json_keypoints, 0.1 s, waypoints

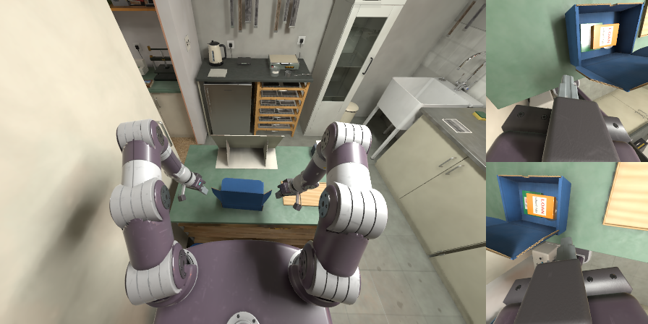R 406 -176 1034, 16 37 -92, 21 -92 -34, 0. L 430 192 1032, 5 -38 -92, -39 -86 34, 0. Base. Head 0 52. Camera 19 0 1794, 62 0 -79, 0 -100 0
{"right": {"points": [387.4, -220.2, 1144.3, 404.3, -166.6, 1037.8, 408.5, -185.0, 1031.1]}, "left": {"points": [424.2, 237.5, 1143.1, 426.1, 183.1, 1035.7, 433.8, 200.3, 1029.0]}, "base": [0.0, 0.0, 0.000], "head": [-0.001, 0.902]}

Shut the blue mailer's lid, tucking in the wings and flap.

{"right": {"points": [388.1, -216.7, 1145.9, 404.5, -163.5, 1039.1, 408.7, -181.9, 1032.5]}, "left": {"points": [426.2, 228.2, 1143.7, 427.7, 174.7, 1035.9, 435.2, 192.0, 1029.2]}, "base": [0.1, 0.6, 0.000], "head": [0.004, 0.901]}
